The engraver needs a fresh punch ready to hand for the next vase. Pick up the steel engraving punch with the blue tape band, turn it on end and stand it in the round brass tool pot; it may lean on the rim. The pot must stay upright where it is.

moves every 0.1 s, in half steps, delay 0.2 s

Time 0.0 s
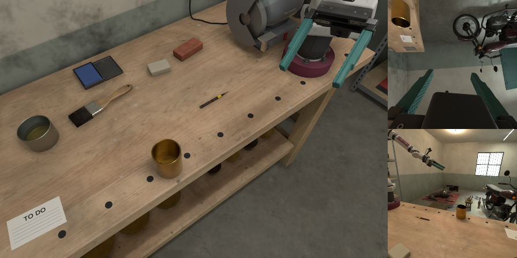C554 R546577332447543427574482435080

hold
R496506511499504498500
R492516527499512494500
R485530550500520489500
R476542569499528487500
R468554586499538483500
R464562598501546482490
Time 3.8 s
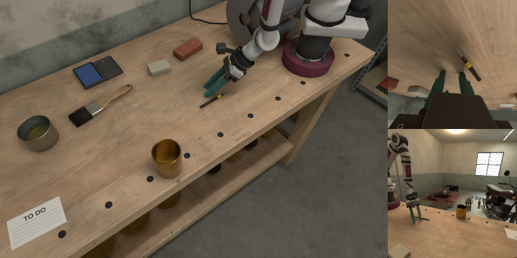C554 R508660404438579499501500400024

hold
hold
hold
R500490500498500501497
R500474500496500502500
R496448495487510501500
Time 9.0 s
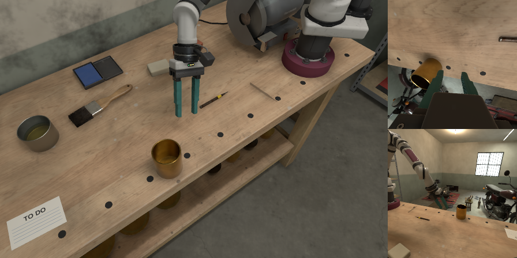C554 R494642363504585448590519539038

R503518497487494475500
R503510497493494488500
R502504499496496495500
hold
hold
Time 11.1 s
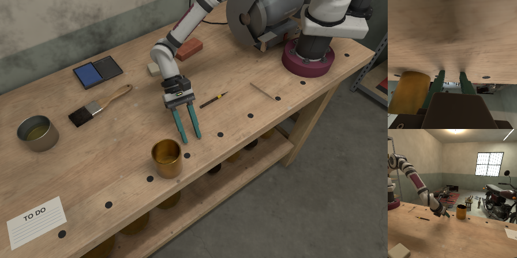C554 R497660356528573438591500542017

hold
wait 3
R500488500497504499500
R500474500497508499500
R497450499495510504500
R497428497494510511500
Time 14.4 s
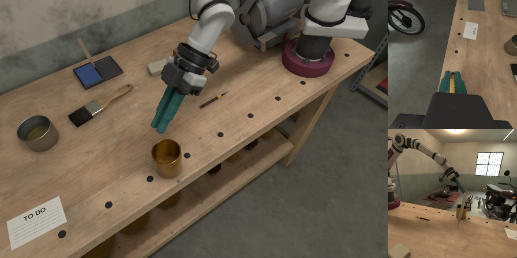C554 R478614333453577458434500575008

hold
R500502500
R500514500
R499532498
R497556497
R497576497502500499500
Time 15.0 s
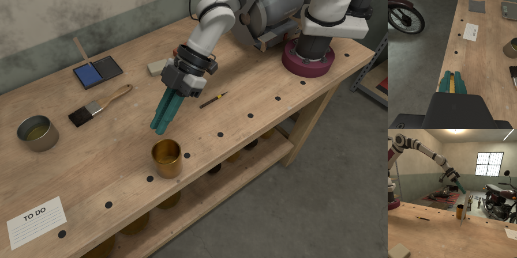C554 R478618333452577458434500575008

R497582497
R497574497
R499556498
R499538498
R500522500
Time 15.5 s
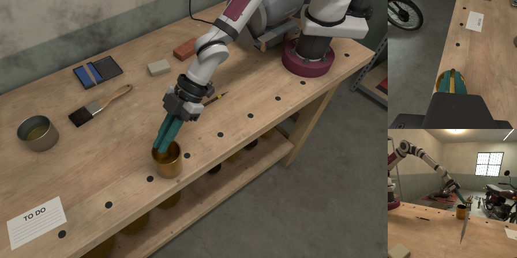C554 R477636332452578459434500575008

R500512500
hold
hold
R500500500500500500500
hold
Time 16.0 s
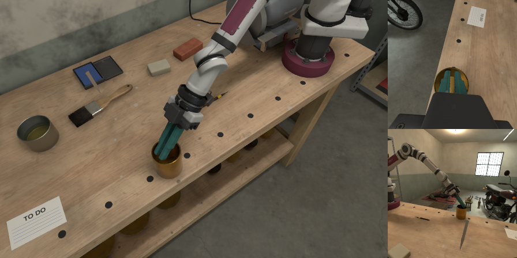C554 R477640332452577458434499575008

hold
hold
R500500500500500500509
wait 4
R503494503
R508486508501500497500
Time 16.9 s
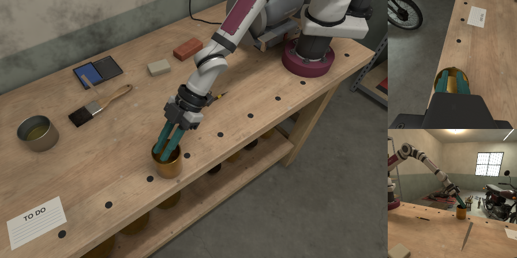C554 R477640332452577458434499575017

R515466515
R525446522501500497533
R529432527
R532426528500500500500
R526438524
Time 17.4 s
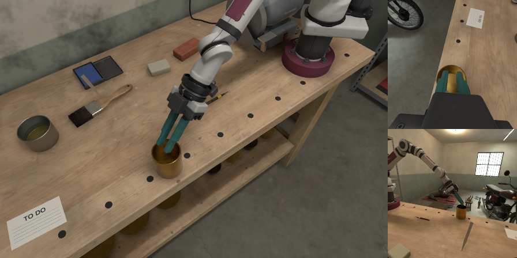C554 R481631335453578458434500575017

R518458516
R509478507
R503492503
hold
hold
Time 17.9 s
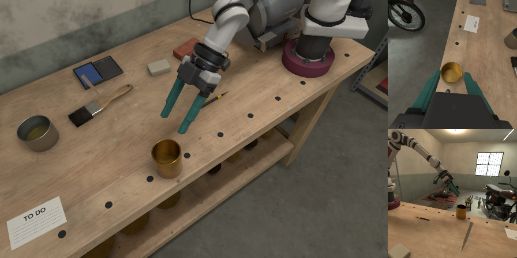C554 R486619340453578458434500575050

hold
hold
hold
hold
hold
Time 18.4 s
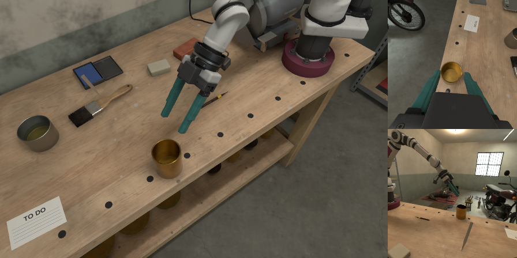C554 R486619340453578458434500575050

hold
hold
hold
hold
hold
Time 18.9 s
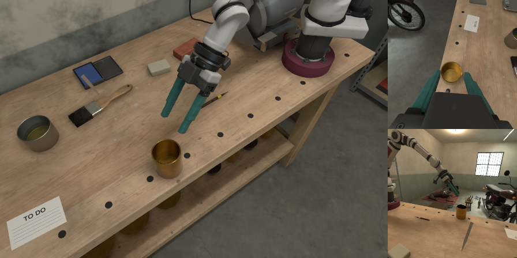C554 R486619340453578458434500575050

done
